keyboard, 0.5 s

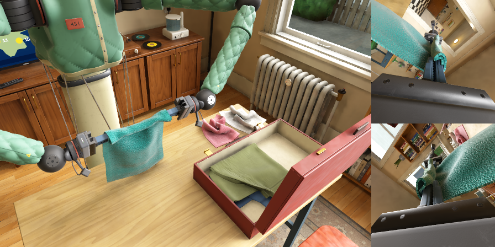R -251 637 719, 83 0 56, -27 87 41, 4. L -84 638 832, -83 0 -56, 27 -87 -40, 4. Base. Camera 939, 0 63 78, 100 -1 0

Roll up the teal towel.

R> r6 s1 i15 j10 L> d1 r7 s1 i15 j10
